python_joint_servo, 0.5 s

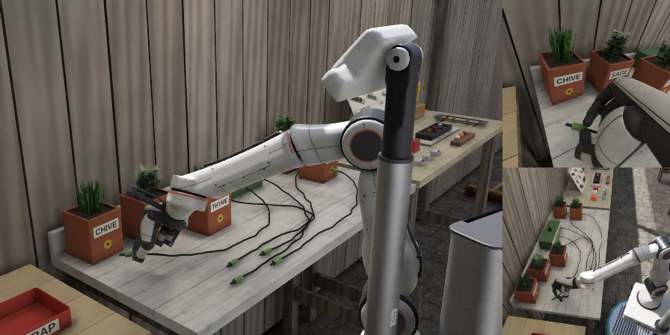R joints -39 4 114 -58 36 101, 590 344 911, 21 41 -89, 90 -43 1, 0, tips 25 51 154, 26 78 157, 9 64 90, -14 61 80, -31 59 73. Torso joints 350. Base. Camera -609 769 1573, 80 -51 -33, -54 -84 0
arm.servo_j([-0.676, 0.071, 1.989, -1.019, 0.630, 1.755])
arm.gripper.move(0.000)
arm.move_thumb(0.025, 0.051, 0.154)
arm.move_index(0.026, 0.078, 0.157)
arm.move_middle(0.009, 0.064, 0.090)
arm.move_ring(-0.014, 0.061, 0.080)
arm.move_little(-0.031, 0.059, 0.073)
torso.move(0.350)
base.move(0.000, 0.000, 0.000)

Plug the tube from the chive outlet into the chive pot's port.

arm.servo_j([-0.756, 0.241, 1.779, -1.182, 1.027, 1.975])
arm.move_thumb(0.026, 0.060, 0.150)
arm.move_index(0.028, 0.069, 0.153)
arm.move_little(-0.030, 0.059, 0.074)
